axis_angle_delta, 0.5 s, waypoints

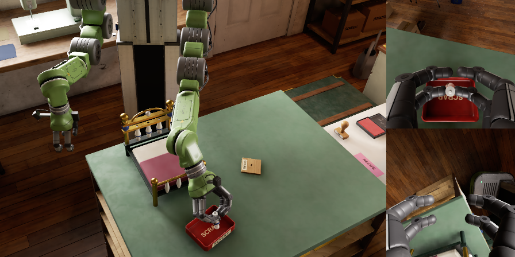R 491 -253 111, 0 0 -100, -100 0 0, 48, tips 19 -32 130, 18 32 130, -18 32 130, -18 -32 130. L 799 240 101, 54 44 -72, 64 -77 0, 5, tips 19 16 128, 18 -5 127, -18 -13 130, -18 13 130. Base. Camera 1484 98 1117, -72 5 -69, 4 100 3

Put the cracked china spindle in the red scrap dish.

right position: 0.0 0.0 -0.9; gripper: 4.8; thumb: 0.0 -0.1 0.0; index: 0.0 0.1 0.0; middle: 0.0 0.0 0.0; ring: 0.0 0.0 0.0
left position: 0.0 0.0 -0.8; rotation: -0.75 -0.32 0.57 0.3; gripper: 0.5; thumb: 0.0 0.0 0.0; index: 0.0 0.0 0.0; middle: 0.0 0.8 -0.4; ring: 0.0 -0.7 -0.4
base: 0.0 0.0 0.0
